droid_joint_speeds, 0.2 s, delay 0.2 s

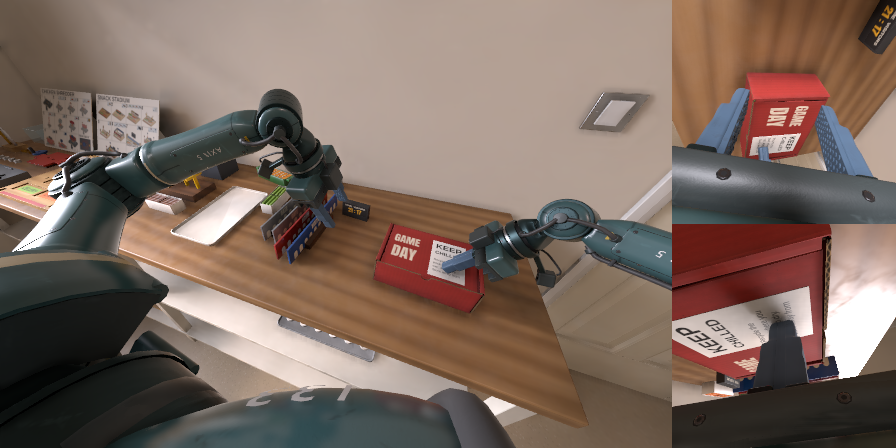R joints 88 35 -97 88 -66 56 -48, 502 -41 88, -2 58 -82, -100 -4 0, 0. L joints 79 62 -62 122 -95 85 -32, 444 212 200, 35 -24 -91, 94 5 35, 60. Torso joints 400. Base. Head 27 40. Camera 104 38 478, 68 35 -64, 45 -89 0

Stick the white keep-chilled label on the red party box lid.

[0.41, 0.27, 0.00, 0.21, 0.25, 0.28, 0.04, 0.64, 0.04, -0.02, 0.02, -0.01, 0.03, 0.04, 0.01, 0.46, -0.016, 0.000, 0.000, 0.00, 0.00, 0.00]
